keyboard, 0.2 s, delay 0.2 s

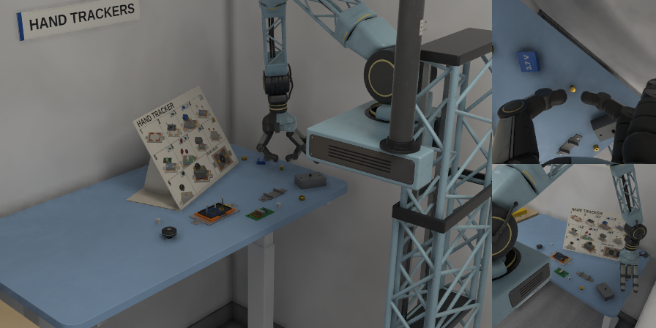R 121 906 2271, 8 100 -2, 98 -9 -16, 23, tips 0 -24 158, 30 125 157, 0 22 160, -30 122 159. Base. Camera 1791, 0 38 93, 100 0 0

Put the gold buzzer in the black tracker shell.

> f7 s1 x12 thumb 0 1 0 middle 0 -3 0
